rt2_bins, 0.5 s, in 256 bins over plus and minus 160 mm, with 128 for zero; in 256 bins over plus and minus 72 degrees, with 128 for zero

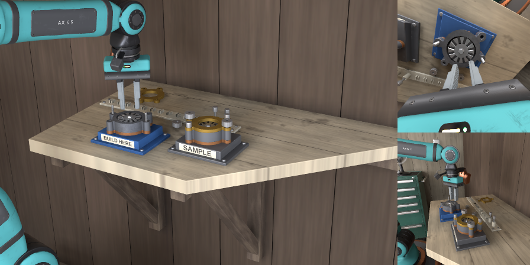R 408 -114 85, 0 0 -100, -46 89 0, 25. Camera -925 -918 712, 83 38 -42, 41 -91 -2

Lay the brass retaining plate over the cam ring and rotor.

0 207 154 118 127 128 187 18
